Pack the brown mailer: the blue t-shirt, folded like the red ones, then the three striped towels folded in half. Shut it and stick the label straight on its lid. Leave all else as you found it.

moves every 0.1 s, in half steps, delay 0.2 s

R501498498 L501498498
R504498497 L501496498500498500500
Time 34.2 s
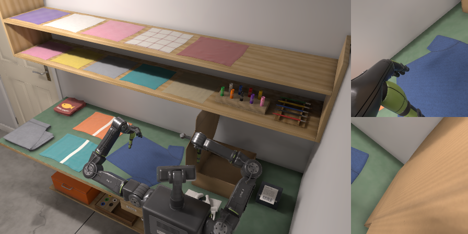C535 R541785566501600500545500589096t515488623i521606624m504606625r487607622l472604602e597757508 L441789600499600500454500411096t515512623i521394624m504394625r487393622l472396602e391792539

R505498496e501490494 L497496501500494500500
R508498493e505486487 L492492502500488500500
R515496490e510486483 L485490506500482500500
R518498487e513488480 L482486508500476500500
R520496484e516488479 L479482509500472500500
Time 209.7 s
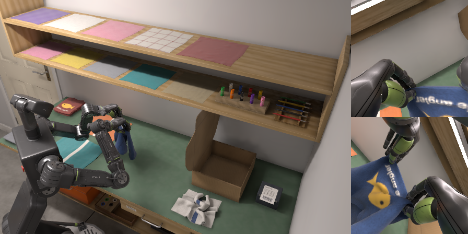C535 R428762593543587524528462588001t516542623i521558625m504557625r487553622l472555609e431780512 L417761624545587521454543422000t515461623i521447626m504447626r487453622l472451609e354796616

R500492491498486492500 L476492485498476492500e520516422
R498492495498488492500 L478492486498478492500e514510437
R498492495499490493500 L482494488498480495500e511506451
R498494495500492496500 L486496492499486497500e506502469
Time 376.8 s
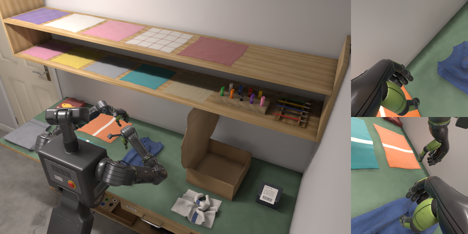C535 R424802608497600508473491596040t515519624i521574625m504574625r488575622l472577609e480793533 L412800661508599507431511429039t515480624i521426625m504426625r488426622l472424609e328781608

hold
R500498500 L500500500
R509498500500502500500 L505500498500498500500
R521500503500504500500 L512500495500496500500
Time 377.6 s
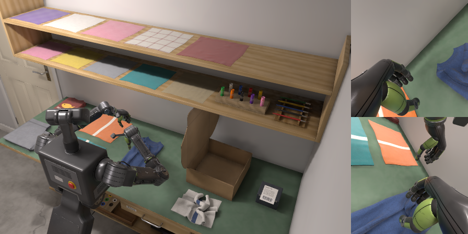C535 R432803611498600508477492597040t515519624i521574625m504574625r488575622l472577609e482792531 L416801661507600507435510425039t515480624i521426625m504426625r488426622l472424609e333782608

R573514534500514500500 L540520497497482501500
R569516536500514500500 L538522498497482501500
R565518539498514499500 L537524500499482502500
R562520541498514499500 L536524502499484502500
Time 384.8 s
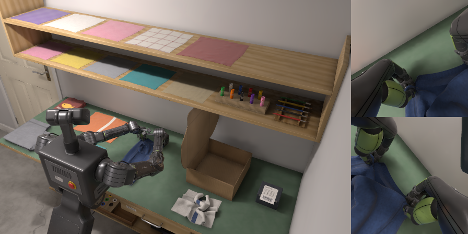C535 R476835646500600503512496599000t516542622i521557625m504558625r488554622l473556609e474787543 L443836662501600504477505403000t516458622i521444625m504443625r488448622l472446609e370787597

R497480494503500499500 L496474495503500499500e491494509
R496466491505500498500 L495462493504500497500
R496458491507500499500m500496499 L494456494505500498500
R496460491 L495460493
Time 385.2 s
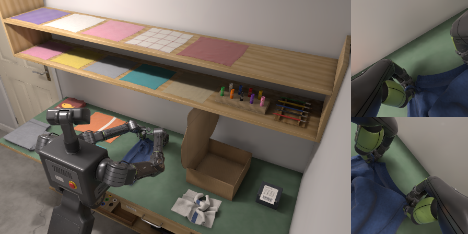C535 R476831645501600505512494599000t516542622i520557625m504557624r488553622l473555609e476787541 L442832662502600506477506403000t516457622i520444625m504444625r488448622l472446609e367786598

R497472494503500499500e513492498 L496470495503500499500
R497482496 L497480498
hold
hold
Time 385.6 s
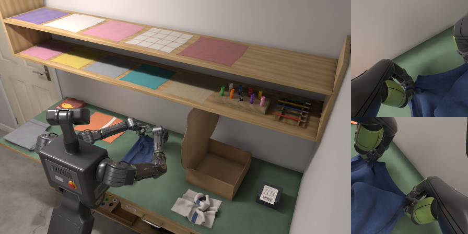C535 R475825644501600508512492599000t516542622i520557625m504557625r488553622l473555609e479787539 L442825661502600508477509403000t516457622i520444625m504444625r488448622l472446609e366786599

L499498497
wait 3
R498496499
R496496500 L497496498
hold
hold
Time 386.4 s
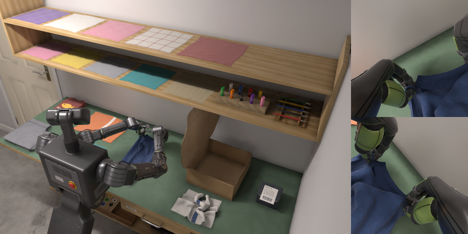C535 R475825644501600508512492599000t516542622i520557625m504557625r488553622l473555609e478787540 L442825661502600508477508403000t516457622i520444625m504444625r488448622l472446609e366786600

R499498497
hold
R497492494503502499500 L497492496503500499500
R494484490505502498500 L494484490504500497500
R488470480507500495500 L488470480507500495500
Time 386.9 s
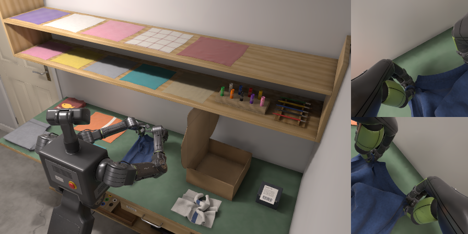C535 R475825644501600508512492599000t516542622i520557625m504557625r488553622l473555609e479787539 L442825661502600508477509403000t516457622i520444625m504444625r488448622l472446609e365786600

R483452468512500491500 L481452469514500492500
R480442462516500488500 L480442462516500488500
R478440461516500488500 L478440461516500488500e465508506
R483452470512500491500 L483450468514498492500
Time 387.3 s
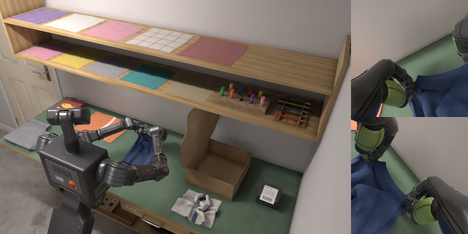C535 R473817640506599516512483598000t516542622i520557625m504557625r488553622l473555609e483790533 L440817656507598516478517404000t516457622i520444625m504444625r488448622l472446609e358790600

R488468480508500493500 L489468478507500495500
R495484488 L494484490504500497500
hold
R498496499 L498496499
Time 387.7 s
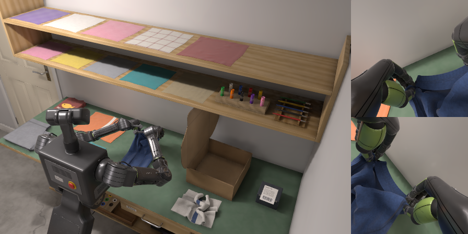C535 R470808634512596524511474596000t516542622i520557625m504557625r488553622l473555609e485791529 L437809651513596524479526406000t516457622i520444625m504444625r488448622l472446609e354791600

hold
hold
B497500500
B489499500
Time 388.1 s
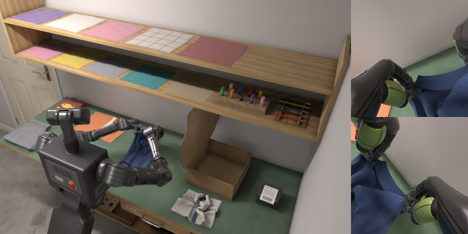C535 R470808634512596524511475596000t516542622i520557625m504557625r488553622l473555609e485791529 L437808651513596525479527406000t516457622i520444625m504444625r488448622l472446609e354791600

B476499500
B463499500
B452498500
B444498501
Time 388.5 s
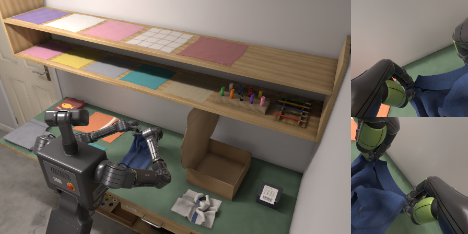C535 R467809626512596524511475596000t516542622i520557625m504557625r488553622l473555609e481791520 L434809643512596524479526406000t516457622i520444625m504444625r488448622l472446609e349791592

B439498501
B437498500
B439498500
B445498500
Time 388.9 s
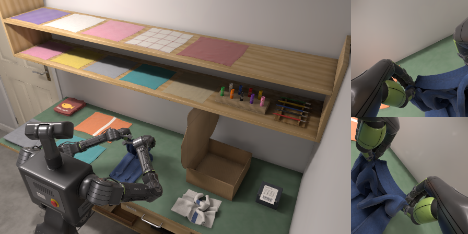C535 R455808602512596524510475596000t516542622i520557625m504557625r488553622l473555609e470791497 L422808619513596525479527406000t516457622i520444625m504444625r488448622l472446609e339791569

B453498500
B463499500
B475499500
B489499500
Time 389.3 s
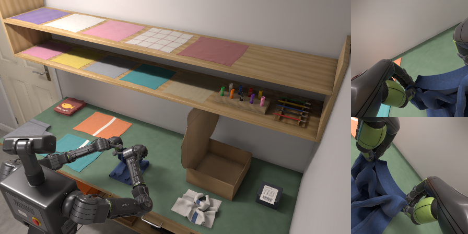C535 R446808583512596524511474596000t516542622i520557625m504557625r488553622l473555609e461791478 L413808599513596525480527406000t516457622i520444625m504444625r488448622l472446609e330791550

hold
R503502504500500500500
hold
hold
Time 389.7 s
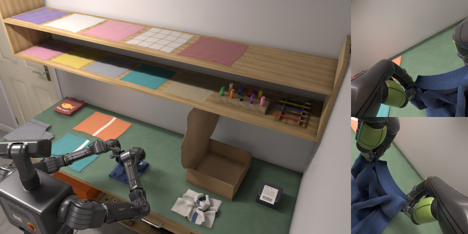C535 R445808581512596524510475596000t516542622i520557625m504557625r488553622l473555609e460791476 L413809598513596525479527406000t516457622i520444625m504444625r488448622l472446609e329791547

hold
hold
hold
hold
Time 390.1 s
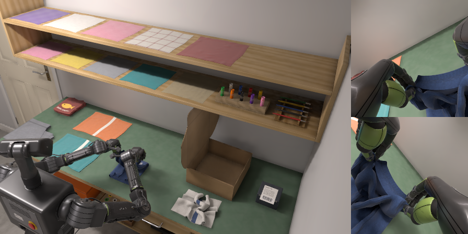C535 R445808580513596525510474596000t516542622i520557625m504557625r488553622l473555609e461791475 L412808597513596525479527406000t516457622i520444625m504444625r488448622l472446609e329791547

hold
hold
R497500494503500499500 L495500493503500499500
R493506487505500498500 L492506489505500498500
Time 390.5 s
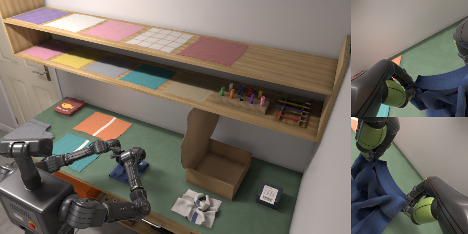C535 R445808581512596524510474596000t516542622i520557625m504557625r488553622l473555609e460791475 L412808597513596525479527406000t516457622i520444625m504444625r488448622l472446609e329791547

R490514481509500496500 L490514481509500496500
R488522473514500492500 L487522474514500492500
R486530467517500491500 L483530468517500491500
R483536465517500489500 L483534465517498489500
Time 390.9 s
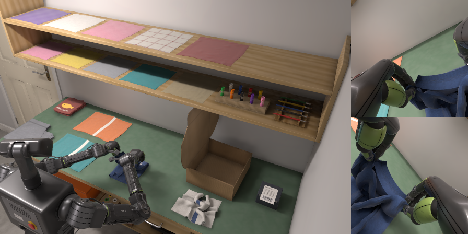C535 R444811577516594531510467594000t516542622i520557625m504557625r488553622l473555609e461796470 L411812594516594531480534408000t516457622i520444625m504444625r488448622l472446609e325795545

R482538467517500491500 L483536465517498489500
R483538470516500493500 L483538470517500491500
R484538471516500493500 L484540471513500493500
R486538472513500493500 L486540472510500494500e477520480
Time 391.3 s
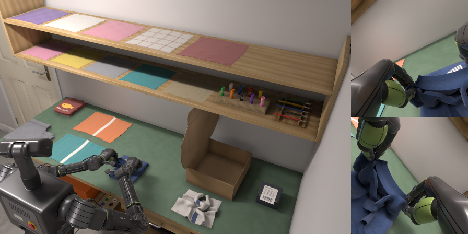C535 R441819571522588542507455589000t516542622i520557625m504557625r488553622l473555609e458804459 L408819588522588543483547413000t516457622i520444625m504444625r488448622l472446609e317803539

R487536474510500494500 L488538477510500494500
R488532480509500496500 L490534481509500496500
R492522486506500497500 L493524484506500497500
R496514491504500497500 L494514490504500497500
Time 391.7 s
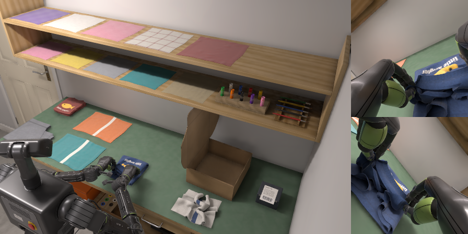C535 R438827566525583550505448585000t516542622i520557625m504557625r488553622l473555609e454810450 L405828583525583550485554417000t516457622i520444625m504443625r488448622l472446609e313807534

hold
L498502499
R498498499
hold
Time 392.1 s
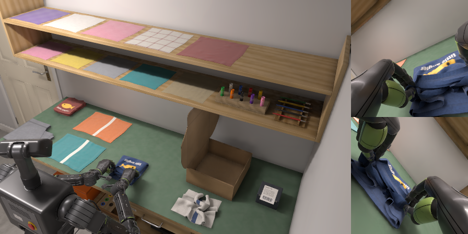C535 R438829565526582551505446584000t516542622i520557625m504557625r488553622l473555609e453811448 L405830582526582551485556418000t516457622i520443625m504443625r488448622l472446609e312808533

hold
R497498496t500504498i500497498m500500499r500504500l499504501 L497498496t501497499i500503499m500500499r500496500l500496501
R497498494t499492501i500505500m500507500r500511500l500508501 L497496494t500508501i500495500m500493500r500489500l499491501
R498496492t499484502i501511500m500511500r500516500l500513500 L495496493t499516502i501489500m500489500r500484500l499486500
R496496491t499482503i501511501m500511501r500512500 L495496493t499518503i500488501m500489501r500489500l500489500
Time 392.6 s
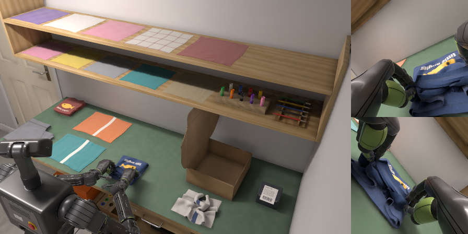C535 R437829565526582551504446584000t516542622i520557625m504557625r488554622l472557609e453811448 L405830581526582551485555418000t516457622i521443625m504443625r488446622l472444610e312808533

R495496493t500488502m500506501r500507500l500509499 L495498493t499512502m500494501r500493500l501493499
R495498493t500495500m500502500 L495498493i500497500l501496500
R495498493t500499500 L495496493t500501500
R495496493 L497496494l500498500
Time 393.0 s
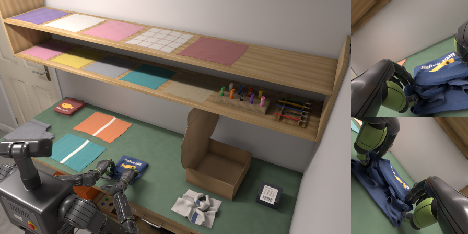C535 R437829563526582551505446584028t515525625i521568625m504569626r487568622l472569609e452812447 L404830580526582551485555418028t515475625i521431626m504431625r488432622l472432609e311808532

R495496493 L498496492
R492496493 L497496489
R485496490499500502500 L499496481497500501500
R476496485496500503500 L496496475496500503500
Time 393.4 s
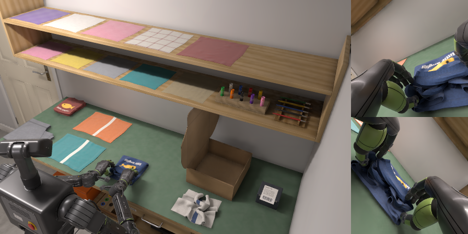C535 R436829562526582551505446584029t515525625i521568625m504568625r487569622l472571609e452812446 L403829578526582551485555418028t515475625i521432625m504431626r488431622l472429609e310809532

R475496479495500502500 L492494468496500503500e500502496
R476494473495500502500 L489496466495498502500e497502496
R478496465494500503500 L485496462494498503500
R480496462494498503500e510498483 L481496460494500503500
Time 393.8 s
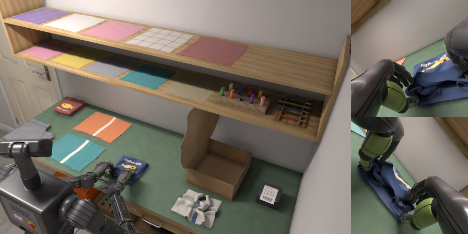C535 R431828558525584549505449586029t515525625i521568625m504568625r487569622l472571609e451813444 L402829573525584549485553417028t515475625i521431625m504431626r488431622l472429609e310809530

R480496462492498502500e510496485 L480496462492500502500
R480496466492498502500t500499500i500501500m500501500r500501500l500501500e505498487 L482496467492498502500t500501500i500499501m500499500r500499500l500499500
R488496477492498502500e505496496 L488494480491498504500
R493494487491500504500t500497500i500503500m500503500r500503500l500503500e508494507 L494494490491498504500t500503500i500497500m500497500r500496500l500496500
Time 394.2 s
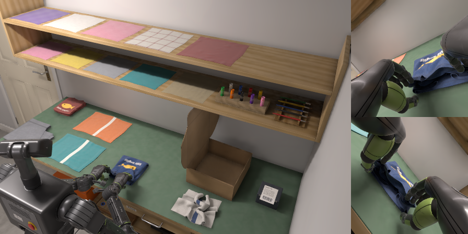C535 R427828550523587544505454588029t515525625i521568625m504568625r487569622l472571609e452813440 L399829564523587544484548414028t515475625i521431625m504431626r488431622l472429609e308811528

R499488497490500506500e510492515 L499488497491498504500t500503500l500497500
R500484500488498505500t500495500i500505500m500505500r500505500l500505500 L499484502488498505500t500505500i500496500m500496500r500495500l500496500
R503478499488500505500 L499478502488498505500m500496500l500497500
R504474497488500505500t500495500i500505500m500505500r500505500l500505500 L497472501488496505500t500505500i500495500m500495500r500496500l500495500
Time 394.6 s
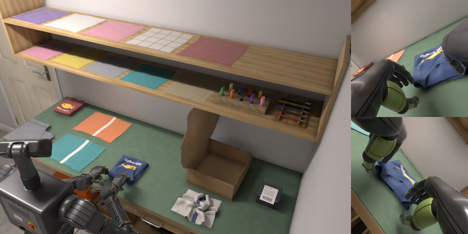C535 R426827548519590538506460591034t515522625i521571625m504571625r487572622l472574609e454811443 L398827562520590538485541410034t515478625i521429625m504429626r488428622l472426609e310811529

R504468497490498506500 L496466500488498505500r500497500
R504466497490498506500t500496500i500504500m500504500r500504500l500504500 L497464501490498506500t500504500i500496500m500496500r500496500l500496500
R504466497490500506500 L496466503491498504500i500497500
R503468499491500504500t500497500m500502500l500502500 L497470501491498504500t501503500m500497500r500497500l500498500
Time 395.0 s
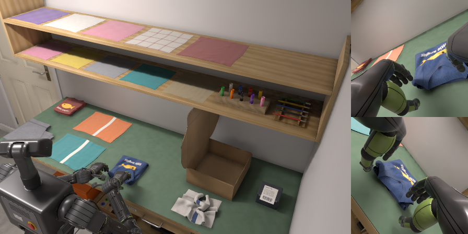C535 R427821548515594531507468594044t515517625i522577625m504576625r487577622l472579609e457808448 L397821563516594530485532407044t514483625i521424625m504424626r487423622l472421609e314809531

R503476499494500503500r500501500 L497476501494498503500
R501484498 L497484501i500499500
R499492497498500499500
L498496499500500500500
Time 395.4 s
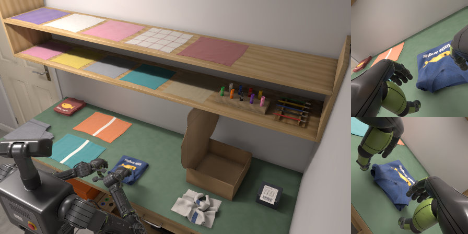C535 R428816547512596525508474596049t515514625i522579625m504579625r487579622l472581609e458806452 L397816563513596525486527405050t515485625i521421626m504420626r487420622l472419609e318808532

R498498499
L498498499
hold
R500500504499500502500 L501500503
R503502511i499501500m500501500r500501500l500501500 L505502507499500502500l500499500
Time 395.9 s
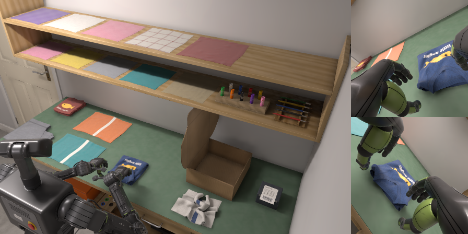C535 R428816547513596525507474596049t515514625i522579625m504579625r487579622l472581609e458806452 L397816563513596525486526405050t515486625i521421626m504420626r487420622l472419609e318808533

R504504521500498504500 L514506517498500503500
R507506529499498506500 L520510522500500504500e518490512
R510510535499500506500 L522514526499500506500e521488512
R510516535501500507500t500499500i500501500 L522518526499498506500t500501500i500499500r500499500e521490507
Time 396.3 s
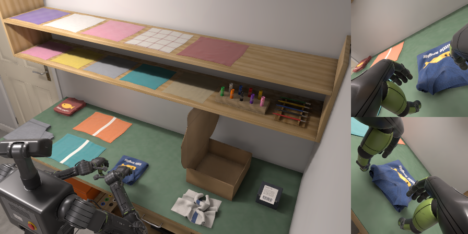C535 R428817551510597524507475597050t515514625i521579625m504580625r487580622l472582609e458806455 L399817566511596524486525404050t515486625i521421626m504420626r487420622l472418609e320807534

R507518529500500509500 L520520522499498506500
R506522522498500508500 L515524518499500506500
R506524515499498506500 L509526512498500503500
R502526508 L503528506499500502500
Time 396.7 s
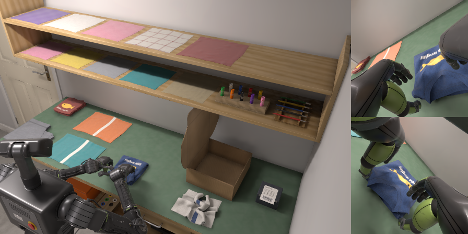C535 R430821558504597522509477597051t515514625i521580625m504580625r487580622l472582609e457805457 L403821572506597523485524404051t515486625i521420626m504420626r487419622l472418609e324805535

R501530503 L501532503
R499534502502500501500 L501534503
R500534500 L501534503500500500500
R500530500 L500532500
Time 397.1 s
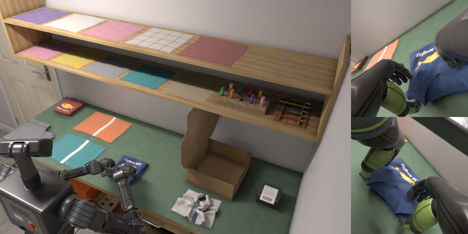C535 R431827560502597522508478597051t515513625i521580625m504580625r487580622l472582609e456807456 L404829573504597522485522404051t515486625i521420626m504420626r487419622l472418609e324806533

R498522499 L499522497
R498514499 L499512497
R498506499 L498504499
hold
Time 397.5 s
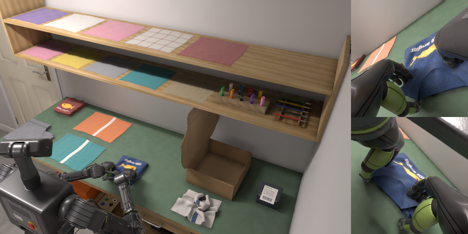C535 R431833560502597523508477597052t515513625i521580625m504580625r487580622l472582609e455808454 L405835574504597522485522404051t515486625i521420626m504420626r487419622l472418609e324808532

Rt501500500
hold
Rt501501500r500496500l500497500 Lt500498500i500501500m500501500r500505500l500505500
R500504500505500498500t501506500i500497500m500499500r500494500l500494500 L499500502503500499500t500493499i500503499m500502499r500507500l500506500
R500504500510500499500t501512499i500494500m500497500r500495500l500495500 L499500502505500498500t500487498i500506499m500504499
